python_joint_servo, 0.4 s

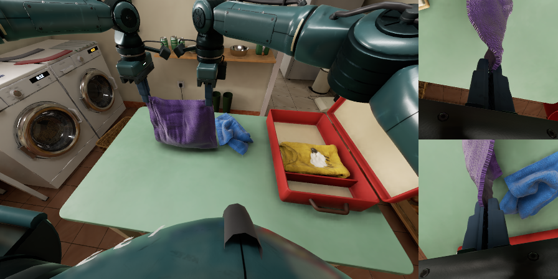R joints 107 -9 -103 48 113 -90 -35, 529 76 242, 0 1 -100, 100 0 0, 3. L joints 121 42 -122 82 113 -85 -57, 524 279 238, 0 1 -100, -100 -1 0, 3. Torso joints 378. Base. Head 9 46. Camera 109 12 507, 69 10 -72, 15 -99 0
right.servo_j([1.873, -0.155, -1.790, 0.835, 1.974, -1.569, -0.616])
right.gripper.move(0.003)
left.servo_j([2.114, 0.730, -2.125, 1.436, 1.979, -1.476, -0.992])
left.gripper.move(0.003)
torso.move(0.378)
base.move(0.000, 0.000, 0.000)
head.move(0.149, 0.800)

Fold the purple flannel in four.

right.servo_j([1.857, -0.098, -1.794, 1.005, 1.951, -1.506, -0.512])
right.gripper.move(0.001)
left.servo_j([2.111, 0.793, -2.138, 1.565, 1.937, -1.430, -0.929])
left.gripper.move(0.000)
